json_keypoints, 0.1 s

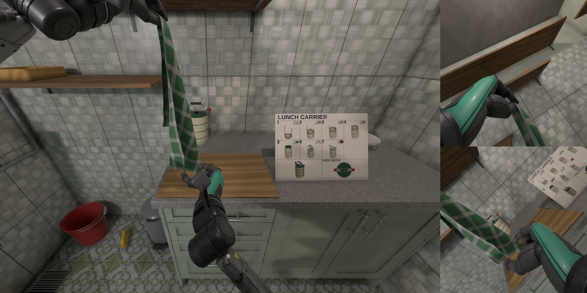R 479 78 1115, 70 70 -17, 71 -71 0, 24, tips 15 20 124, 15 74 125, 6 44 75, -10 40 66, -21 39 59. L 579 132 1478, 84 -35 -41, -38 15 -91, 0, tips 11 -40 125, 17 -50 125, 6 -45 63, -10 -43 56, -22 -42 51. Base. Head 0 27. Camera 115 0 1405, 87 0 -50, 0 -100 0
{"right": {"points": [395.5, -5.9, 1135.7, 463.4, 93.3, 1115.2, 494.7, 62.1, 1115.0], "thumb": [14.9, 19.6, 124.3], "index": [14.8, 74.0, 125.2], "middle": [6.0, 43.5, 74.6], "ring": [-9.9, 40.3, 65.9], "little": [-21.5, 38.9, 59.4]}, "left": {"points": [477.3, 174.1, 1527.2, 574.8, 133.7, 1469.1, 582.4, 130.8, 1487.4], "thumb": [10.9, -39.5, 124.8], "index": [16.7, -50.5, 125.3], "middle": [6.3, -44.9, 62.6], "ring": [-10.1, -43.0, 55.8], "little": [-22.0, -42.0, 50.8]}, "base": [0.0, 0.0, 0.000], "head": [0.001, 0.470]}

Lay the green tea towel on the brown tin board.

{"right": {"points": [396.7, -4.9, 1135.4, 464.5, 94.5, 1114.9, 495.9, 63.1, 1114.7], "thumb": [15.1, 19.3, 124.3], "index": [14.6, 74.2, 125.2], "middle": [5.7, 43.4, 73.8], "ring": [-9.9, 40.3, 66.1], "little": [-20.8, 38.7, 59.1]}, "left": {"thumb": [17.3, -60.3, 117.0], "index": [20.8, -30.2, 116.2], "middle": [6.3, -44.8, 62.8], "ring": [-10.2, -43.3, 55.7], "little": [-21.3, -41.3, 51.2]}, "head": [-0.001, 0.472]}
